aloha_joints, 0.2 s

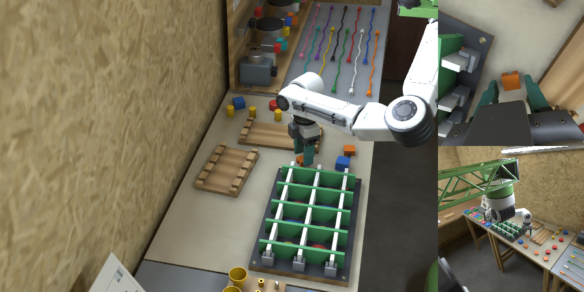R joints -83 62 107 107 -58 -84 -65, 671 126 32, 0 0 -100, 58 -81 0, 50. Torso joints 553. Base. Camera 474 1520 1081, 25 -77 -59, -96 -28 -4
[-1.446, 1.084, 1.863, 1.863, -1.019, -1.464, -1.143, 0.54, 0.553, 0.000, 0.000, 0.000]

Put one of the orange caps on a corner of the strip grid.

[-1.447, 1.076, 1.870, 1.851, -1.010, -1.455, -1.137, 0.11, 0.553, 0.000, 0.000, 0.000]
